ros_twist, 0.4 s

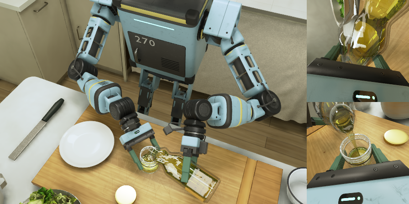R 565 179 1023, 50 75 -44, 83 -55 0, 71. L 605 323 1092, 82 19 -53, -56 12 -82, 84. Camera 1013 374 1910, -60 -25 -76, -40 92 1

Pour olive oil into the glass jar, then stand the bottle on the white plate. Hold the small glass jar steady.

right_twist: {linear: {x: 0.000, y: 0.000, z: 0.000}, angular: {x: 0.00, y: 0.00, z: 0.00}}
right_gripper: {position: 0.061}
left_twist: {linear: {x: 0.000, y: 0.001, z: 0.004}, angular: {x: 0.03, y: -0.01, z: 0.00}}
left_gripper: {position: 0.074}
